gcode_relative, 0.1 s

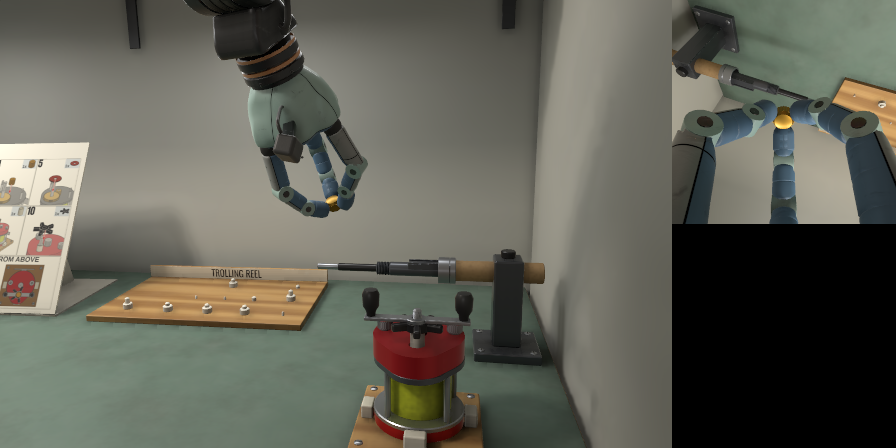R 500 -79 215, 50 -9 -86, 8 99 -6, 13, tips 0 -15 146, 13 7 146, -13 7 146. Base. Camera -31 -373 309, 86 47 -20, 47 -88 -3

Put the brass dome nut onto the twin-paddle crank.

G91 G1 X-11.7 Y-17.7 Z-1.7 A0.4 B5.1 C-1.0 S0.6
